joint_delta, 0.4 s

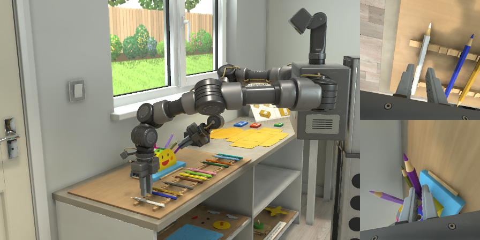R joints 92 23 -121 107 -49 -60 69, 639 -174 99, 81 -2 -59, -58 -11 -80, 9. L joints 94 19 -129 45 -63 29 -81, 673 346 66, 0 0 -100, -39 -92 0, 22. Torso joints 671. Base. Camera 284 1664 614, 19 -96 -20, -98 -19 -2

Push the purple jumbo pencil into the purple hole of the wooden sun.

R493487505484499504499491 L499498498496500502499500 B500500500
